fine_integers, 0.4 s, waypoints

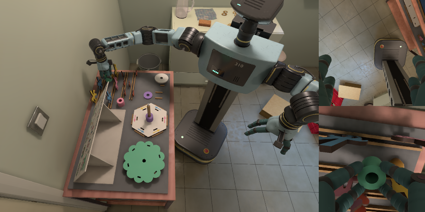R 332 -640 93, 0 0 -100, -78 -63 1, 22, tips 19 -19 131, 19 19 131, -19 18 131, -19 -18 131. L 356 252 307, 0 0 -100, 0 -100 0, 112, tips 19 66 131, 19 -66 131, -19 -66 131, -19 66 131. Base. Camera 790 59 936, -45 -30 -84, -55 83 0
33210,-63980,9266,28297,-13516,-5,2195,1861,-1936,13050,1857,1879,13070,-1857,1763,13055,-1857,-1804,13080,35578,25183,30691,-31393,-2,37,11170,1856,6610,13104,1857,-6610,13103,-1857,-6609,13103,-1857,6614,13101,0,0,0

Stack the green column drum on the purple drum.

34303,-58839,18713,28235,-13647,-5,726,1836,-1579,12950,1857,1356,12852,-1857,1185,12882,-1857,-1316,12859,35568,25208,30690,-31406,-2,17,11170,1856,6610,13104,1857,-6610,13103,-1857,-6609,13103,-1857,6614,13101,-5,-6,0
